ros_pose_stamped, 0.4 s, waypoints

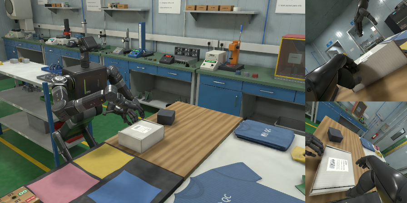R 580 -87 1022, 6 12 -99, 40 91 13, 90, tips 15 -5 124, 21 100 125, 4 99 125, -13 99 122, -28 100 105. L 440 45 891, 71 4 -70, -70 -5 -71, 16, tips 15 -31 124, 21 -62 126, 4 -62 125, -13 -63 122, -28 -65 109. Base. Camera 1551 -1046 1659, -61 71 -36, 76 65 1
right_pose: {position: {x: 0.5796, y: -0.0870, z: 1.0219}, orientation: {x: 0.205, y: 0.977, z: 0.063, w: 0.016}}
right_gripper: {position: 0.0896}
right_thumb: {thumb_x: 0.0154, thumb_y: -0.0053, thumb_z: 0.1244}
right_index: {index_x: 0.0215, index_y: 0.0997, index_z: 0.1253}
right_middle: {middle_x: 0.0036, middle_y: 0.0988, middle_z: 0.1250}
right_ring: {ring_x: -0.0128, ring_y: 0.0991, ring_z: 0.1220}
right_little: {little_x: -0.0283, little_y: 0.0998, little_z: 0.1048}
left_pose: {position: {x: 0.4398, y: 0.0449, z: 0.8908}, orientation: {x: -0.672, y: 0.632, z: -0.267, w: 0.279}}
left_gripper: {position: 0.0163}
left_thumb: {thumb_x: 0.0154, thumb_y: -0.0311, thumb_z: 0.1240}
left_index: {index_x: 0.0206, index_y: -0.0623, index_z: 0.1255}
left_middle: {middle_x: 0.0037, middle_y: -0.0624, middle_z: 0.1249}
left_ring: {ring_x: -0.0126, ring_y: -0.0628, ring_z: 0.1217}
left_little: {little_x: -0.0277, little_y: -0.0650, little_z: 0.1093}
base: {forward: 0.0000, left: 0.0000, turn_left: 0.000}

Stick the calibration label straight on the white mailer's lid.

right_pose: {position: {x: 0.5648, y: -0.1242, z: 1.0403}, orientation: {x: 0.288, y: 0.954, z: 0.081, w: 0.025}}
right_gripper: {position: 0.0894}
right_thumb: {thumb_x: 0.0155, thumb_y: -0.0052, thumb_z: 0.1244}
right_index: {index_x: 0.0214, index_y: 0.0987, index_z: 0.1253}
right_middle: {middle_x: 0.0037, middle_y: 0.0986, middle_z: 0.1249}
right_ring: {ring_x: -0.0127, ring_y: 0.0993, ring_z: 0.1220}
right_little: {little_x: -0.0280, little_y: 0.0995, little_z: 0.1054}
left_pose: {position: {x: 0.4400, y: 0.0453, z: 0.8912}, orientation: {x: -0.674, y: 0.632, z: -0.263, w: 0.277}}
left_gripper: {position: 0.0166}
left_thumb: {thumb_x: 0.0156, thumb_y: -0.0316, thumb_z: 0.1238}
left_index: {index_x: 0.0216, index_y: -0.0623, index_z: 0.1255}
left_middle: {middle_x: 0.0036, middle_y: -0.0623, middle_z: 0.1250}
left_ring: {ring_x: -0.0126, ring_y: -0.0629, ring_z: 0.1217}
left_little: {little_x: -0.0276, little_y: -0.0645, little_z: 0.1093}
base: {forward: 0.0001, left: 0.0000, turn_left: 0.000}
